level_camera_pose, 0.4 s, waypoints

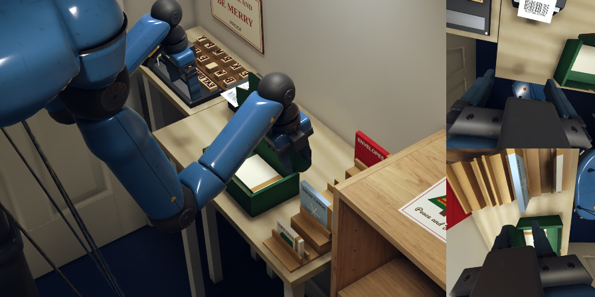R 82 1109 1246, 18 98 12, -83 21 -52, 40. L -180 1112 1569, 9 99 6, 54 0 -84, 94. Base. Camera 1284, -5 65 76, 100 7 0
R521777562518598512417521448040 L455778642509599506554500416094 B500500500

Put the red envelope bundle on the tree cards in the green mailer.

R556768564506600503416507446040
